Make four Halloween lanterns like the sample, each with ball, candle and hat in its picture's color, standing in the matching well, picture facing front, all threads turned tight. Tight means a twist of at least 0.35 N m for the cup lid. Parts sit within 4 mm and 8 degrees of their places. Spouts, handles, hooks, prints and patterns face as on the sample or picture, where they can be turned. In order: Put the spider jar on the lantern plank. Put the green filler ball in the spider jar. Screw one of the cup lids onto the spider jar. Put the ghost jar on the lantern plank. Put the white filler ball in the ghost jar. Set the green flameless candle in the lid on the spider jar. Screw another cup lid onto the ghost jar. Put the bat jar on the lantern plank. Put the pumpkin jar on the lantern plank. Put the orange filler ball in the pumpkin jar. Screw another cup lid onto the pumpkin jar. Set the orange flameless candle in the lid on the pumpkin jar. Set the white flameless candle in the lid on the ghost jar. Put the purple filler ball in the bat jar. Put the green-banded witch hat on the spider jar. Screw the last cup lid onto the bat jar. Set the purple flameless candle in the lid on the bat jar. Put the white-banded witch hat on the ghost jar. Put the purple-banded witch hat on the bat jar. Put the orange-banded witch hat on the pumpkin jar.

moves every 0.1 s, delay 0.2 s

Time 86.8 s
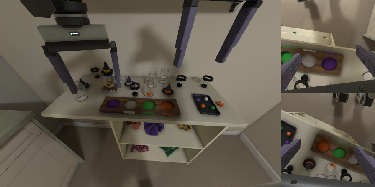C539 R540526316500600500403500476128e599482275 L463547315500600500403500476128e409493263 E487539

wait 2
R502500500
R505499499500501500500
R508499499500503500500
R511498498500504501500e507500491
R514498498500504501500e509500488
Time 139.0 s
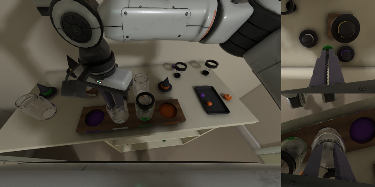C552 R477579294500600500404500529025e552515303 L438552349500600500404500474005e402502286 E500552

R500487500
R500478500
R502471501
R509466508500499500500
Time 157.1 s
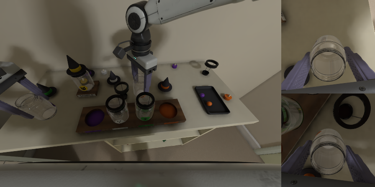C552 R499586328501600500441501581076e560493293 L394586298500600500493500400076e362533231 E500552

R500467500 L509469499500510500500
R501457500 L517465497500521500500
R503452500e503483487 L527477496500533500500e503488514
R508455499e506483486 L535492496500542500500
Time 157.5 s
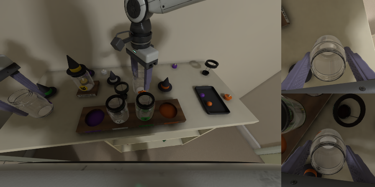C552 R499577328501600499441501581076e561490291 L395578298500600500486500401076e362532234 E500552

R523473497e521487488 L537499496500545500500
R538493494500501500500e535492489 L538501495499546499500
R544507488e542496488 L538500496500546499500
R542515481500501500500e541498486 L538500495500546500500
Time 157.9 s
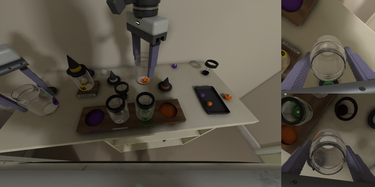C552 R506560327500600500441500581076e570483285 L411572296500600500427500432076e364526243 E500552

R536517473500502500500e537498483 L538501495500546500500
R530517466e532498482 L537501496500546500500
R522516461499501499500e526497483 L537500495500546499500
R515514460e520497484 L537500495499546499500
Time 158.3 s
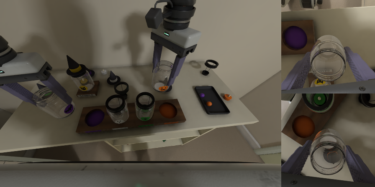C552 R522565320500600500443499582076e584482280 L426572294500600500401500488076e367522252 E500552

R509510468e513497488 L536501495499545500500
R505507478499501500500e507498492 L534501496500542500500
R502503489 L527501497500533499500
R500500497 L519500498500523499500
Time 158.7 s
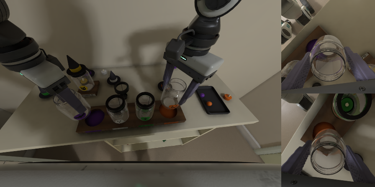C552 R530572303500600500444500583076e594480272 L445573292499600499422500562076e377516268 E500552

L509500499500512499500
hold
L500499500
hold
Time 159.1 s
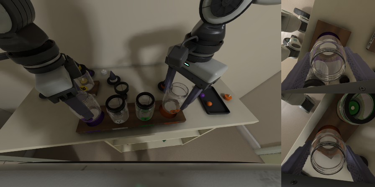C552 R530573301500600499445501583076e594480272 L452573291500600499444501583076e380516272 E500552

R500501500 L500500501
R499508500501499500500 L498507500501498501500
R498514499501498500500 L497514499501497501500
R499517499 L498517499
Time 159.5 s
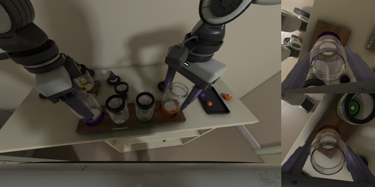C552 R530573301500600500444500583076e594481272 L452573292500600500443500582076e379516272 E500552

R500517500 L500517500
R500515500 L500514500
R500511500500499500510 L500511500500500500510
R500506500 L500506500
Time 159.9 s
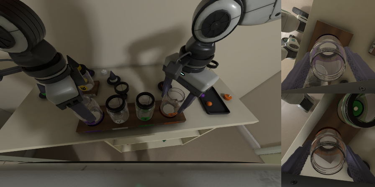C552 R530580301500600500443500582076e593482275 L451580291499600500441499581076e379519272 E500552

hold
hold
hold
hold
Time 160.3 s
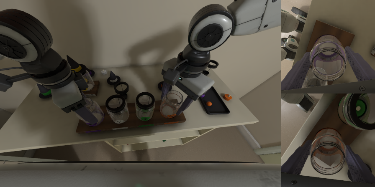C552 R530583301500600500442500582085e593483276 L451583291499600500441499581086e379520273 E500552

R500498500 L500498500
R500490500 L500491500
R500479500 L500481500
R500466500e505491485 L500469500
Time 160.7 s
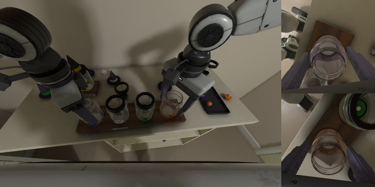C552 R530583301500600500442500582086e593483276 L451582291499600500441499581086e379520273 E500552

R503458500500501500500e508491483 L501460501500498500500
R514461502500503500500e520503487 L508459508500492500500
R528472505500505500460e528510487 L516465516500486500494
R540492508499507500460e534520488 L524481526500477500500
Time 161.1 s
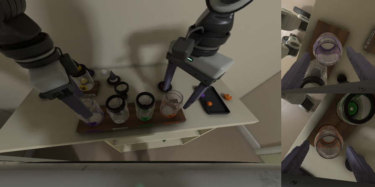C552 R532565301500600501444499583086e599481269 L452565293500600501437499578086e382513273 E500552

R546509509500508500460e537528490 L530497533500470500500
R546520508500508500500e535530489 L533506537500468500500
R545524508500508499467e532534490 L533510537500468500500
R544525507500508499500e529536489 L530514534501470500500
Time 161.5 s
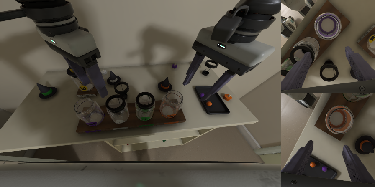C552 R551567305499600500454499589047e614492264 L464562306499600499411499545080e395506283 E500552

R544526508500507499500e527537487 L528517531501473499500
R543525507500507499500e523535486 L521515524501479499500
R540523507500507499500e520534485 L514511517501486500500
R531518506500506499500e513524488 L507506508501493500500
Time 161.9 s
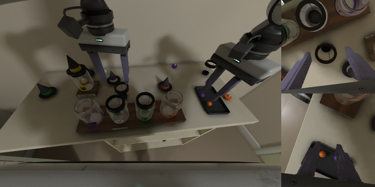C552 R571578308499600500465500594036e627509258 L476568320499600499400499506080e407506291 E500552

R522513504500504499500e507512491 L502503502501498499500
R511506502
hold
L500500500500500500500
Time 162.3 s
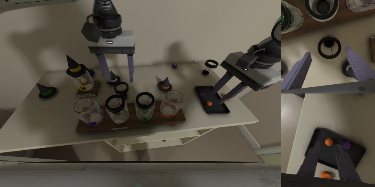C552 R581584310500600500470500596036e631516254 L478569322500600500400500500080e409506292 E500552

hold
R499501500500501500500 L500501500
R498507501500503500500 L499507500
R497514501500505500500 L498515499
R498520501 L498521499
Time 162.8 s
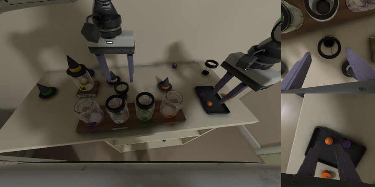C552 R581584310500600500472500596036e631516255 L478570322500600500400500500080e409507292 E500552

R499523500e502513503 L498523499
R500520500e502512502 L499520500
R500513500501501501483 L500513500500500500460
R500506500 L500506500500500500460
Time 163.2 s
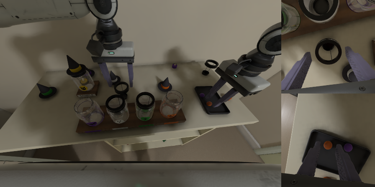C552 R580593310500600500475500597036e631520256 L477579322500600500400500500080e408511293 E500552

R500502499500500500500 L500501500500500500460
R500500500 L500500500
L500500500500500500460
L500500500500500500490
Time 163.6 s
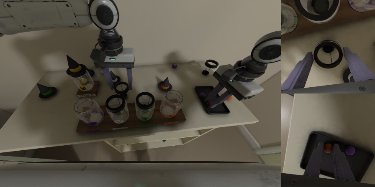C552 R580596311500600501476499597021e631521256 L477581322500600500400500500065e408512294 E500552

R500498500 L500498500500500500490
R500489500 L500491500500500500490
R499479500 L500482500500498500500
R493467499500498500500 L498472500500491500500
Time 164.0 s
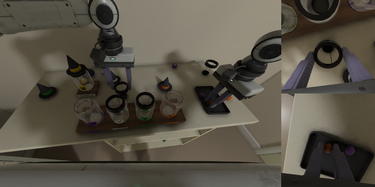C552 R580594311500600500476500597021e631520255 L477580322500600500400500500065e408511293 E500552

R484459497500495500500 L496469500500483500500
R471462494500491500500e488477513 L493482500500471500500e496485492
R460469492499488500500 L491499500500461500500e494490493
R455474492499487500500 L490508501500458500500e492496494
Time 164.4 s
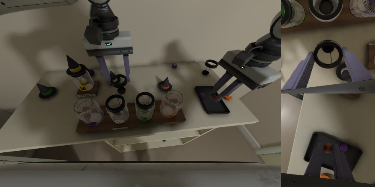C552 R575580310500600501471499596021e630516256 L476569322500600500402500480065e407507292 E500552

R454476492500486500500 L489510501500458500500e491498494
R453476492500486500500 L490509500500459500500e492498495
R453477491500486501500 L491508500500461500500e493497495
R452483491500486501500 L493507500500469500500
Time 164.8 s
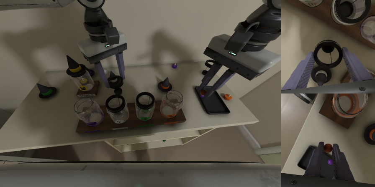C552 R552567305501600501449500586021e618501268 L471573322500600500439499420065e404504288 E500552

R454490492499487501500 L496505500500479500500
R463497493499489500500 L498502500500489500500
R474501495500492501500
R487501498
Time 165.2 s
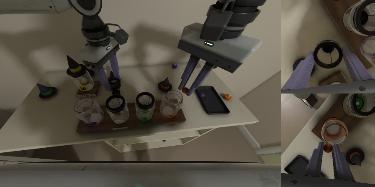C552 R535561302500600500435500576021e607495276 L469575322500600499469499405065e403503287 E500552

R497501500500499501500
hold
R500500500
R500501500
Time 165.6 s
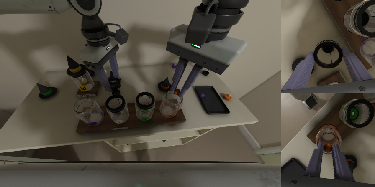C552 R530562301500600500431500572021e602494279 L469575322500600499470499405065e402503287 E500552

R500509500
R500518501
R500527501e498507506
R500533500e498508507
R500528499
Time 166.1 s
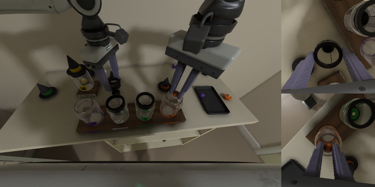C552 R530566301500600500431500572021e602495280 L469575322500600499470499405065e402503287 E500552

R500519500500500500504
R500509500
hold
R500495500
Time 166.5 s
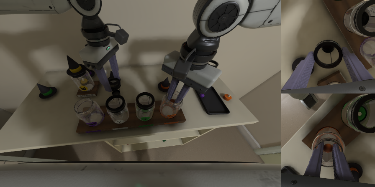C552 R530578301500600500431500572022e602499283 L469575322500600499470499405065e402503287 E500552

R500488500
R500481500
R500475500 L500499500
R502467500497502503500 L504495499501500500500
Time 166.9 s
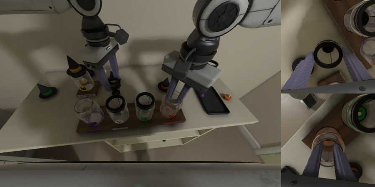C552 R529575301500600500431500572025e602497282 L469575322500600499470499405065e402503287 E500552

R504464500493504507540 L509490497
R507476500489507513540 L516484494500501500500
R508492500486510518540e529523486 L521478492500502500500
R509500501485511520540e532529484 L525474492500502500500
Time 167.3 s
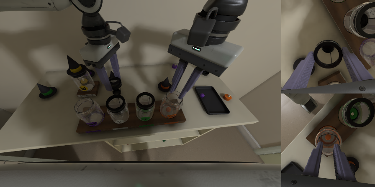C552 R531561301492599493434500575025e608499277 L472572321500600500470500405065e405501288 E500552

R509502501485511521540e530532484 L526472491500502500500
R509502502486511522540e528532481 L527471490500502500500
R509501503487511522531 L527472490500502500500
R509500503488511523500 L528473490500502500500
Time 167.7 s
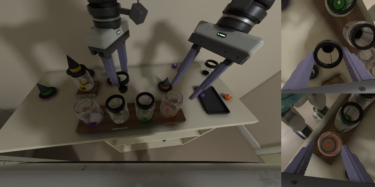C552 R535561301459588475448500585078e621512270 L482560317500600500467500406065e414495288 E500552

R509501504490511523500 L529474490500503499500
R510506505491511523500 L531479489500503500500
R509512504492510522500 L534484488500503500500e531488497
R505527503495507515500 L536491487500503500500
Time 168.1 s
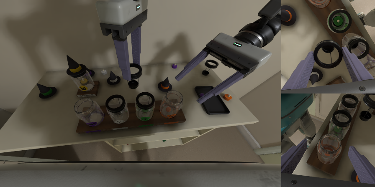C552 R538561303431566471461500592097e629522262 L494549313500600500464500407065e423490288 E500552

R498540501498503507500 L537497487500503499500
R487541497499501502500 L537500487500503499500
R477535493e496505509 L537501487500503500500
R475525492e496502510 L536502487500503500500
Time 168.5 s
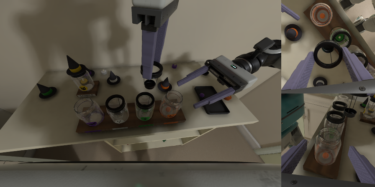C552 R540572304415545474471500596097e632532256 L509545308500600500460500409065e437487288 E500552

R478516493e496501509 L532503488500502499500
R483510495 L524504492500502499500
R488506497500500500460 L516503495
R494503499500500500460 L508502497
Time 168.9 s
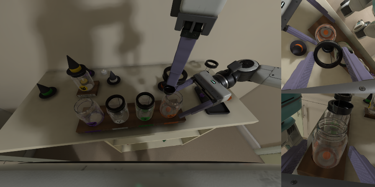C552 R529584301415545474471500596097e630534261 L526546302500600500456500410065e454487286 E500552

R498501499500500500460
R500500500
R501500500500500500460
R500500500500500500460
